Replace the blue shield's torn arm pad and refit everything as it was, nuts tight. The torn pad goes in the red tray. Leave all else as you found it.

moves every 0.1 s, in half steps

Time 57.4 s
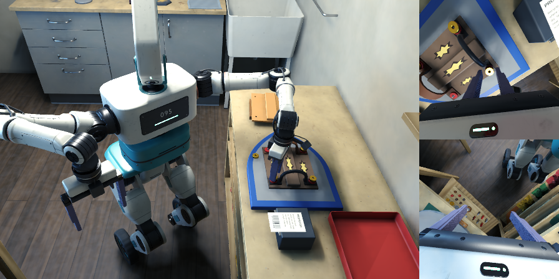C541 R423708401500600500580500560128e356647434 L566740471499600500450500413039e574680546

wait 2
L500504500
L500512500
L500518500e500498500
L500516500
L500510500
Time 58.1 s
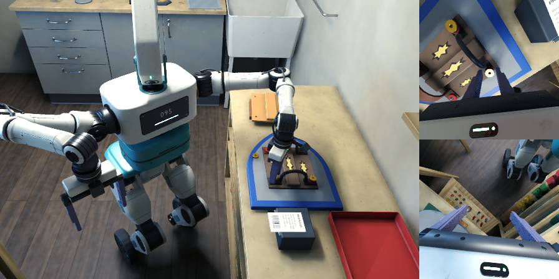C541 R423708401500600500580500560128e356647434 L566743471500600500450500413039e574680546

L500506500
hold
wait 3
L498500498500500500461
L498500498500500498500
hold
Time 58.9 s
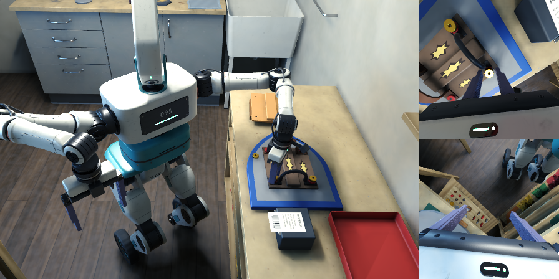C541 R423708401500600500580500560128e356647434 L566744471500600500450500413039e574680546

L500500500500494500500
L500500500500462500500
L500500500500430500500
L498500500500416500500
L500500500500412500500
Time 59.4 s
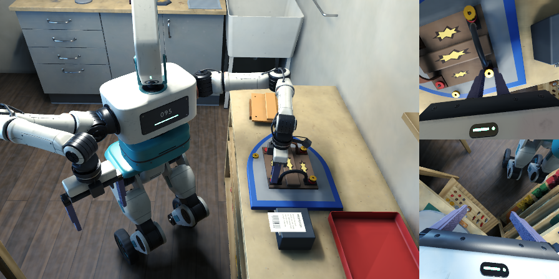C541 R423708401500600500580500560128e356647434 L566744471500600500492500400026e574680546

L500500500500412500500
L500500500500418500500
L500494500500450500500e498488500
L500490500500482500500
L500490500
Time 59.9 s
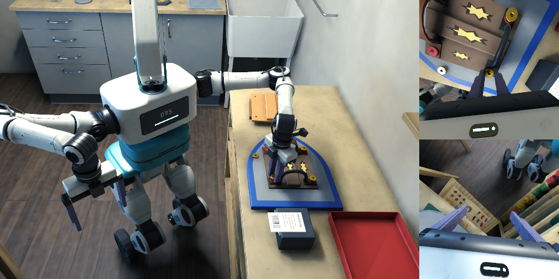C541 R423708401500600500580500560128e356647434 L566742471501600500547500412026e574678546

hold
hold
hold
hold
L498488498500504500500
L496478499500508500500
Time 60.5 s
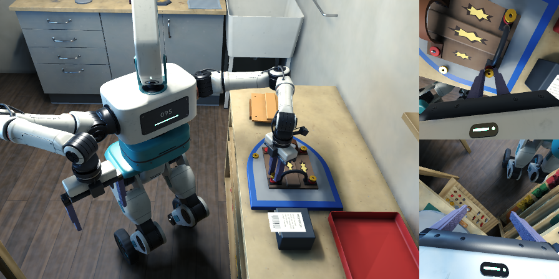C541 R424708401500600500580500560128e356647434 L566740471501600500545500411026e573678546

L489480496500524500500
L480490491500540502500
L476496489500546500500
L476500489500548500500
L476500489500550500500
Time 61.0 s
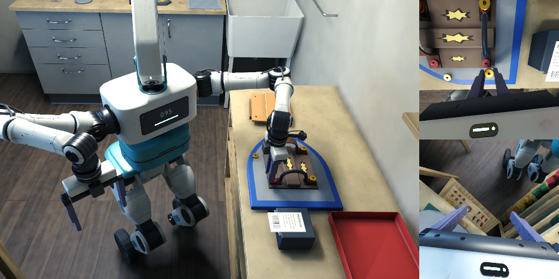C541 R423708401500600500580500560128e356647434 L560738468500600500508500400026e573677543

L476500489500550500500
L476500491500548500500
L476500491500548500500
L476504489500550500500
L478514489500546502500
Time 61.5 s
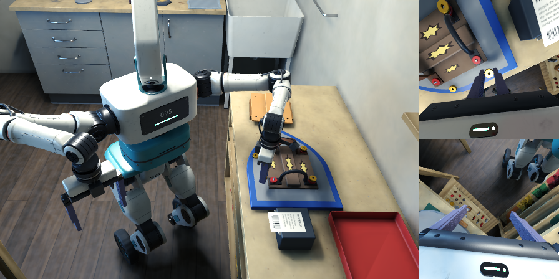C541 R423708401500600500580500560128e356647434 L554739466500600500461500408026e572678538

L485534492500532502500
L493552497500516500500
L498548500500506500500
L498532500498502500500e500504500
L500514500e500498502
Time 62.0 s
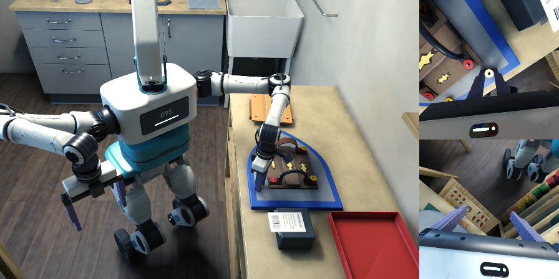C541 R423708401500600500580500560128e356648434 L552750465500600500450500413026e573682537

hold
hold
hold
L500500500
hold
hold
L500500500500500500513
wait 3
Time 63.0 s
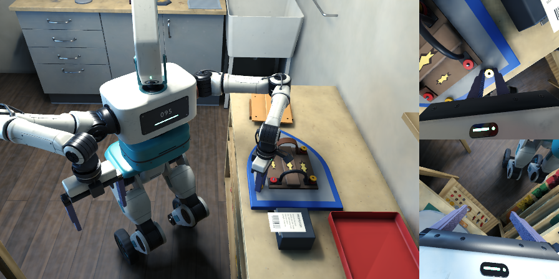C541 R423708401500600500580500560128e356647434 L552750465500600500450500413026e573682537

hold
hold
L500492500
L500480500
L500458500
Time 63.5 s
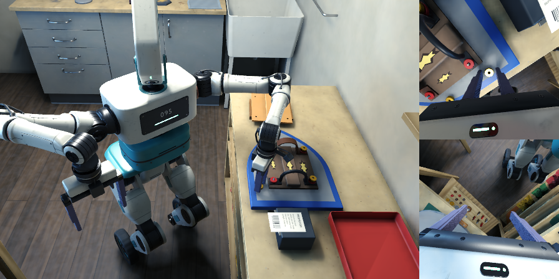C541 R423708401500600500580500560128e356647434 L552748465500600500450500413039e573681537

L500432500
L504420501502510500500
L514422502502528500500
L529442502500550500500
L543472504500572500500
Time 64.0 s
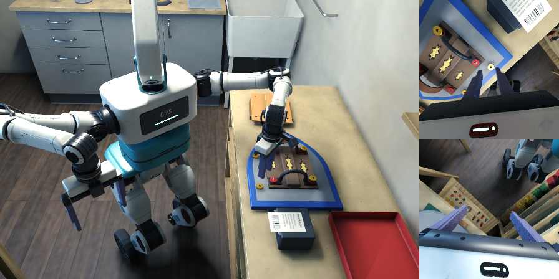C541 R423708401500600500580500560128e356647434 L555729465500600500433500426039e572674538

L549496505500586500500
L551502505500590500500
L552500507500590500500
L551500505500590498500e501500508
L551502505500592498500
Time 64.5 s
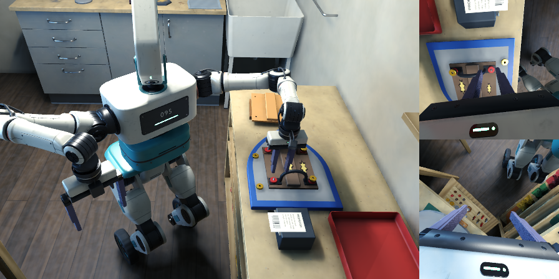C541 R423708401500600500580500560128e356647434 L568728467500600500400500492039e572676540

L551500505500592500500
L551500505500590500500
L551500505500590498500
L549500505500592498500
L551500505500592500500
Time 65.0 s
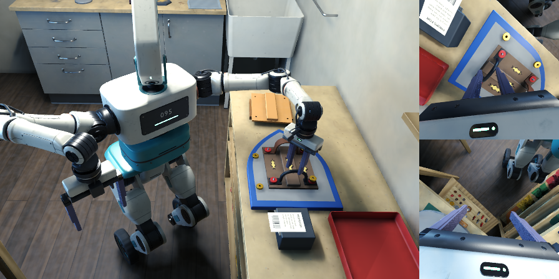C541 R423708401500600500580500560128e356647434 L583728468500600500436500577039e573678541

L551500505500590500500
L551500505500590498500
L551500505500590498500
L549500505500590498500
L545508504500582498500e499498490
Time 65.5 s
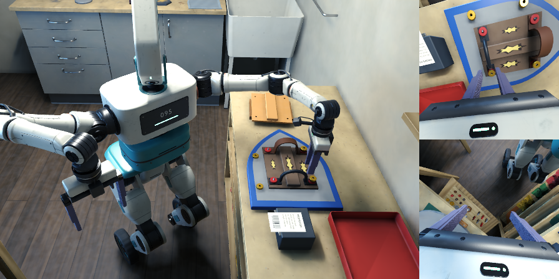C541 R423708401500600500580500560128e356647434 L598728470500600500516500599039e573679539

L537524503502566498500e499502492
L525534502502544500500
L510534501500522500500
L502524500
L500512502
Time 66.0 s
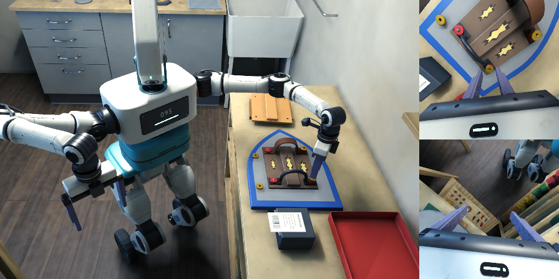C541 R423708401500600500580500560128e356647434 L603735470500600500550500587039e573681538

hold
hold
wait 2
L500508500
L502518500
L502528500
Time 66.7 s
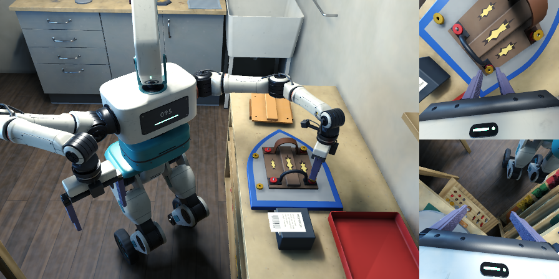C541 R423708401500600500580500560128e356647434 L603738470500600500550500587039e573682538

L502534500
L500530500
L500522500
L500512500
hold
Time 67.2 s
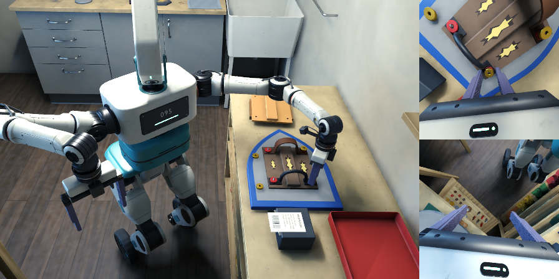C541 R423708401500600500580500560128e356647434 L604744470500600500550500587039e573685539

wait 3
L500500500500500500461
hold
hold
L500500500498496500500
L500500500498468500500
L500500500500436500500
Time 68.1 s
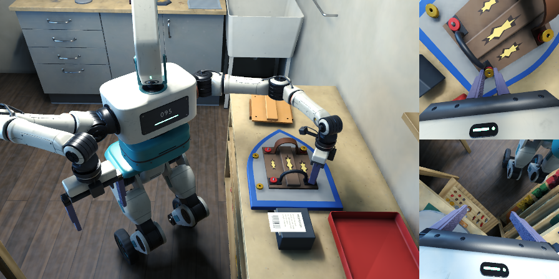C541 R423708401500600500580500560128e356647434 L604744470500600500541500591027e573685539

L500500500500424500500
L500500500500422500500
L500500500500422500500
L500500500500428500500
L500500500500456500500
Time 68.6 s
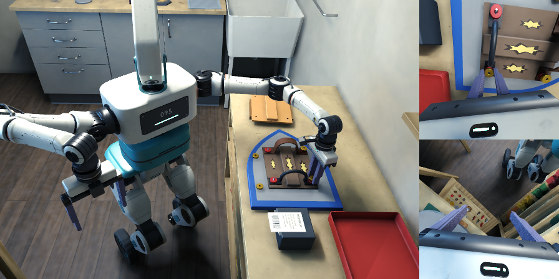C541 R423708401500600500580500560128e356647434 L604744471500600500470500595027e573685539

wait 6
L500500500500500500513
hold
hold
hold
hold
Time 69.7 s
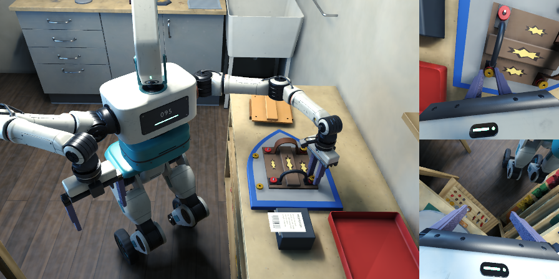C541 R423708401500600500580500560128e356647434 L604744471500600500464500593040e573685539

hold
L500492500500510500500
L500478500500532500500
L502476502495540495500
L505486509487532484500
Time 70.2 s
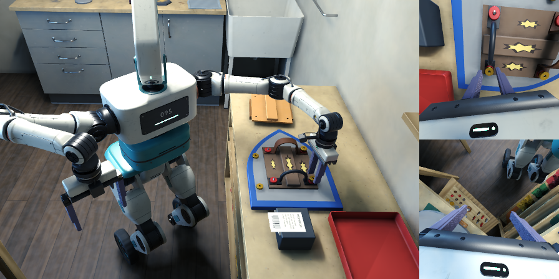C541 R423708401500600500580500560128e356647434 L604741471502600498482502598040e574684541

L508498515482526476500
L508502515480526477500
L505508509483520482500
L503514504
L500512502
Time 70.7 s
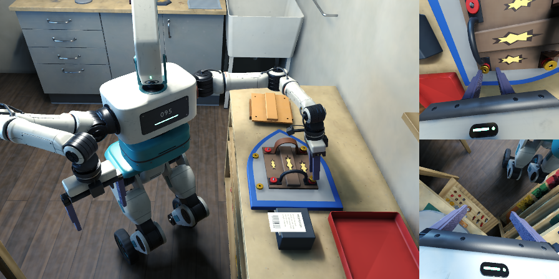C541 R423708401500600500580500560128e356647434 L605742474518597482503518598040e575686558

L500506500
hold
hold
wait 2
L510504499e499494496
L520504499
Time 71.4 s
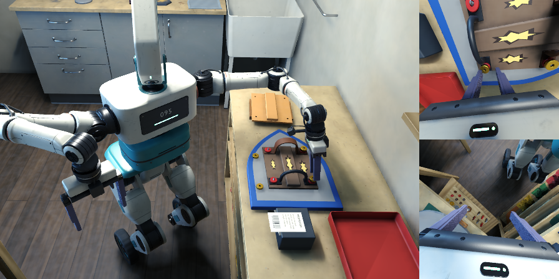C541 R423708401500600500580500560128e356647434 L607742473517597482503518598040e575686558

L522506513
L514506528
L492506529
L474506518502500500500
L473506492
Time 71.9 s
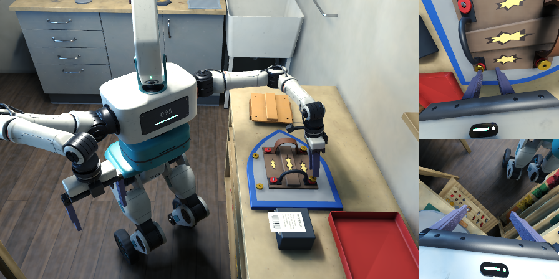C541 R423708401500600500580500560128e356647434 L606742478518597481503519598040e574686562

L484506472
L506506471
L528506484
L530506510
L517506530
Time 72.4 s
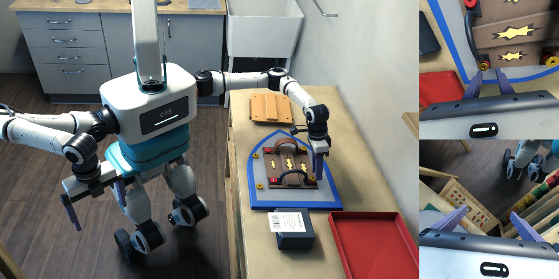C541 R423708401500600500580500560128e356647434 L609742475517597481504518598040e575686558

L492506531
L473506520
L473506494
L484506472
L506506471
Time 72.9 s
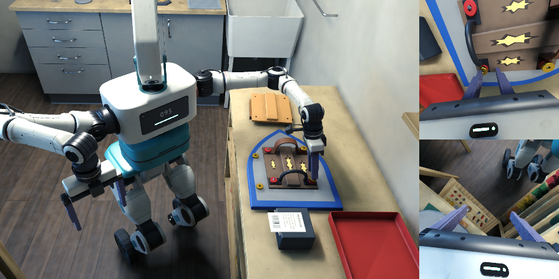C541 R423708401500600500580500560128e356647434 L605742475518597482503518598039e575686560

L526506486
L530506510
L517506530
L493506533
L473506520
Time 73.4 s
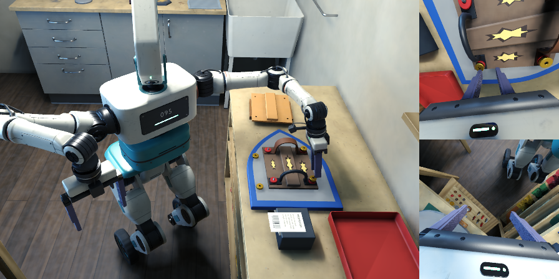C541 R423708401500600500580500560128e356647434 L607742477518597481503519598040e574687561

L471506494
L484506472
L508506471
L528506486
L530506512
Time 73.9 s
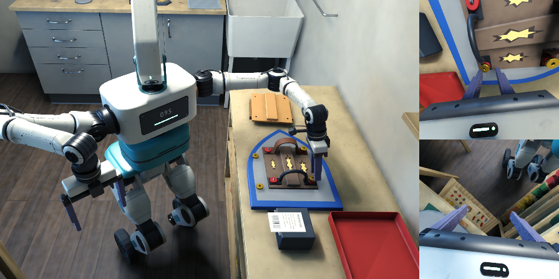C541 R423708401500600500580500560128e356647434 L607742473517597482503518598040e575686557

L517506530
L492504531
L473504520e497492523
L473506494
L484506474
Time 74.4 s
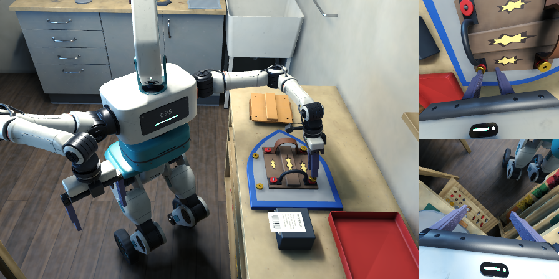C541 R423708401500600500580500560128e356648434 L605742477518597482503518598039e574686562

L508506471
L528506484
L530506510
L517506530
L494504531
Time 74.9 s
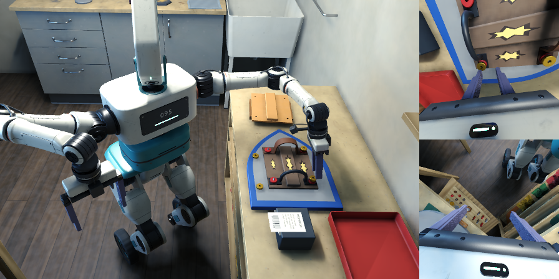C541 R423708401500600500580500560128e356648434 L608742476517597481503518598040e574686559

L475504520
L473504494
L482506472
L506506471
L528506486
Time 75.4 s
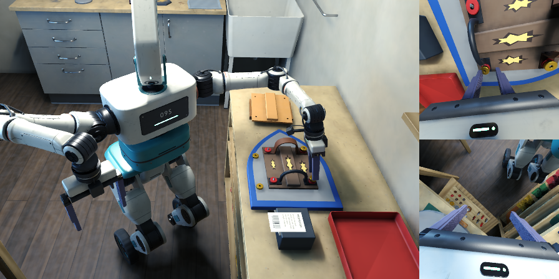C541 R423708401500600500580500560128e356648434 L606742473517597482503518598040e575686558

L530506512
L518506530
L494504531
L472504518
L471504494
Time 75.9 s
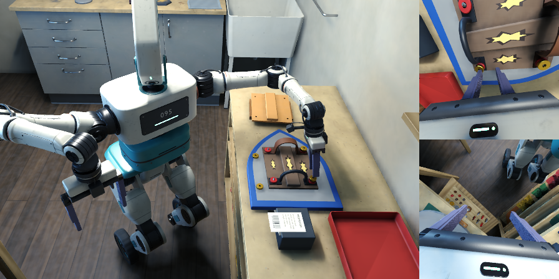C541 R423708401500600500580500560128e356648434 L605742478518597481503518598040e574686562

L484504474
L508506471
L528506484
L530504512
L519506532
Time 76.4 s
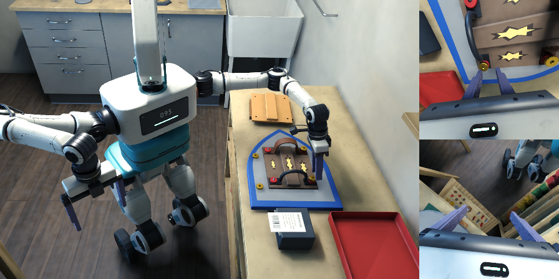C541 R423708401500600500580500560128e356648434 L608742475517597482504518598040e575686557

L492504531
L472504518
L473504494
L482504474
L496506474
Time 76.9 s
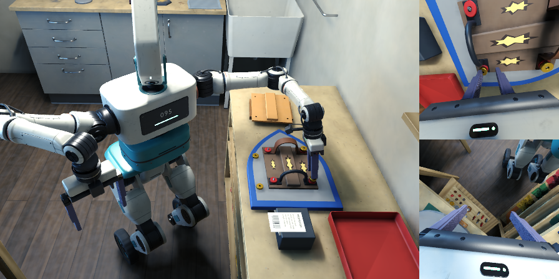C541 R423708401500600500580500560128e356648434 L604742475517597482503518598039e574686560

L508506489
hold
hold
L504504501
hold
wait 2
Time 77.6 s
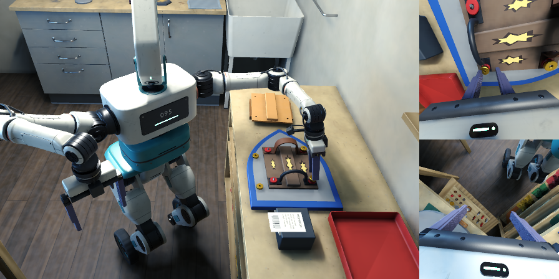C541 R423708401500600500580500560128e356648434 L605742474517597482503518598040e575686558

L516504498
L526506498
L524506513
L517506530
L494506531
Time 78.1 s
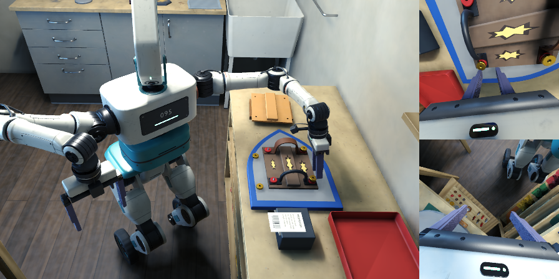C541 R423708401500600500580500560128e356648434 L609742476517597481503519598040e575687559

L475506520
L471506494
L482506474
L508506473e502492469
L530506483
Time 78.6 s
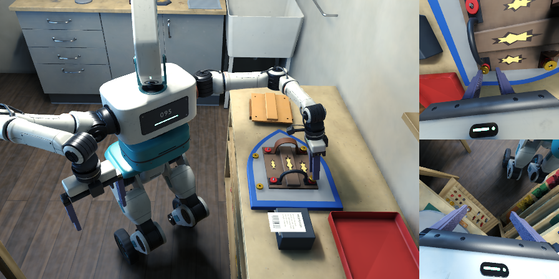C541 R423708401500600500580500560128e356647434 L606742473517597482503518598039e575686558

L530506510
L517506530
L492506531
L472506518
L471506492
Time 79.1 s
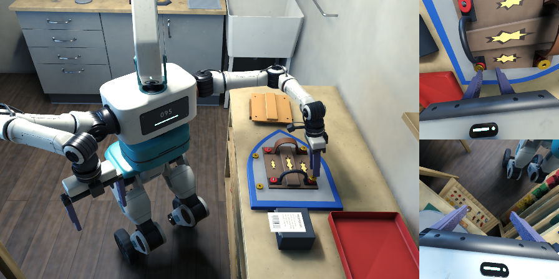C541 R423708401500600500580500560128e356647434 L606742478518597481503518598039e574686562

L484506472
L508506473
L528506486
L528506510
L517506530
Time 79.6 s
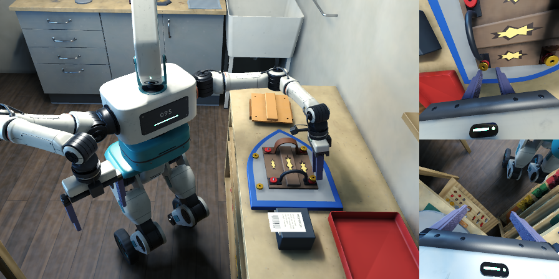C541 R423708401500600500580500560128e356647434 L609742475517597481504518598040e575686557

L492506531
L475506520
L473506494
L482506474
L506506471
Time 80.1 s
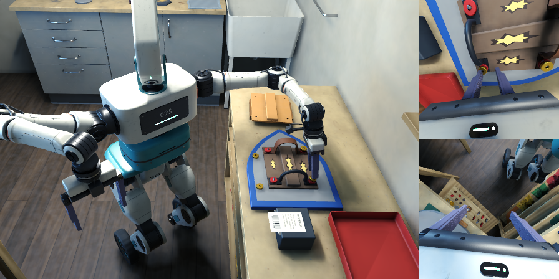C541 R423708401500600500580500560128e356647434 L605742475517597482503518598039e574686560

L528506484
L530506510
L518506530
L494506531
L473506520
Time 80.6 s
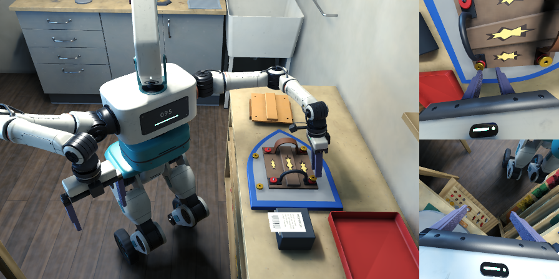C541 R423708401500600500580500560128e356647434 L608742477518597481503519598040e574686561

L471506494
L484506472
L508506471
L528506484
L530506510
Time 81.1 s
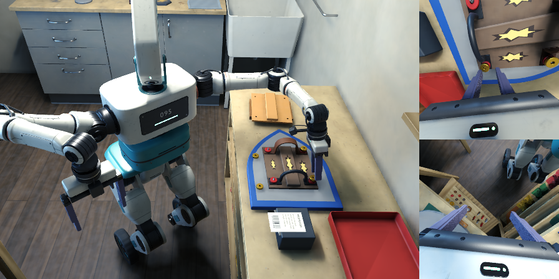C541 R423708401500600500580500560128e356647434 L608742473517597482504518598040e575686557

L517506530
L492506531
L473506520
L471506494e500492498
L482506474
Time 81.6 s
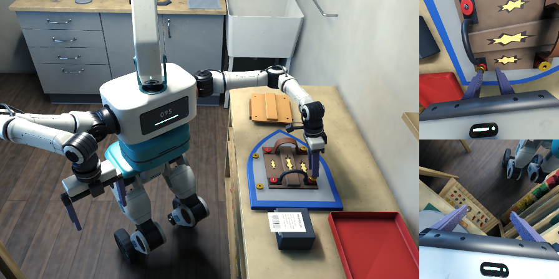C541 R423708401500600500580500560128e356647434 L605741476518597482503518598039e574686561

L508506471
L528506484
L528506510
L517506530
L492506531
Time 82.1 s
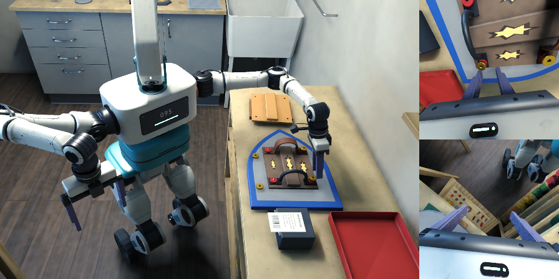C541 R423708401500600500580500560128e356647434 L609741476517597481503518598040e575686559

L473506520
L471506494
L484506474
L506506471
L526506484
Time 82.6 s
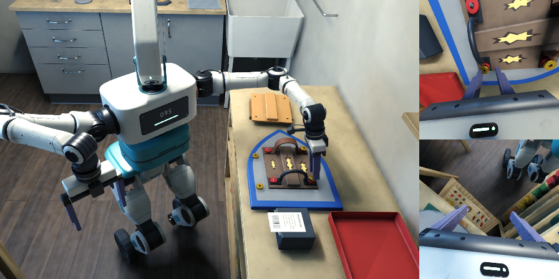C541 R423708401500600500580500560128e356647434 L606741473517597482503518598039e575686558

L528506510
L517506530
L494506531
L475506522
L475506506
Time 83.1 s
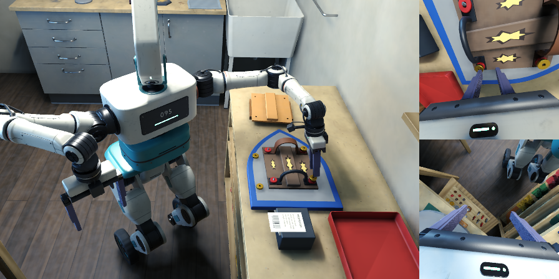C541 R423708401500600500580500560128e356647434 L606741478518597481503519598040e574686562

L487504494
L495498493
L497490494502500502500
L498488486509500509500
L497490480516500516500
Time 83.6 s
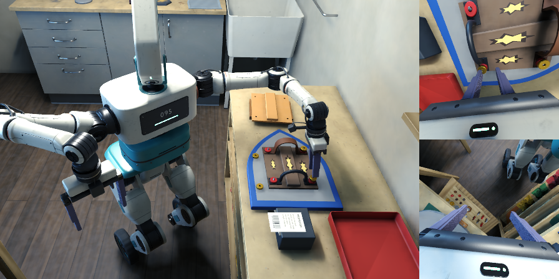C541 R423708401500600500580500560128e356647434 L605740475513598487502513599040e575685557

L496494484514500512500
hold
L500498500
hold
L499500496500500502500
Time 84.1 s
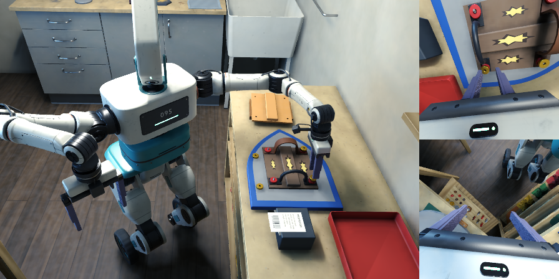C541 R423708401500600500580500560128e356647434 L605739474509599491502509600040e575684550

L498500488510500511500
L497502480516500516500
L496502484514500510500
L497500496505500503500
hold
